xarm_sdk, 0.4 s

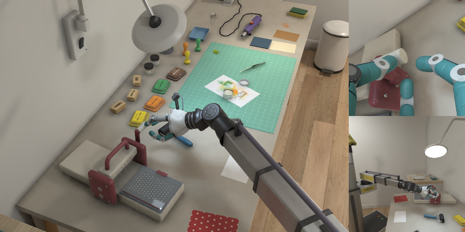R 255 -900 900, 69 -59 -42, -57 -8 -82, 27, tips 0 -22 147, 18 11 146, -19 11 146. Camera 576 77 1822, -29 -70 -65, -92 39 0
arm.set_servo_cartesian([255.1, -900.0, 900.3, -117.1, -22.9, -119.3])
arm.set_gripper_position(161)
arm.move_thumb(0.0, -21.9, 147.0)
arm.move_index(18.0, 10.6, 146.3)
arm.move_middle(-18.6, 10.9, 146.4)

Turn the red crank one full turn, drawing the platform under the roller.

arm.set_servo_cartesian([277.4, -927.8, 892.2, -119.3, -21.6, -118.6])
arm.set_gripper_position(160)
arm.move_thumb(0.0, -20.7, 146.1)
arm.move_index(18.3, 10.9, 146.4)
arm.move_middle(-18.1, 11.2, 146.5)
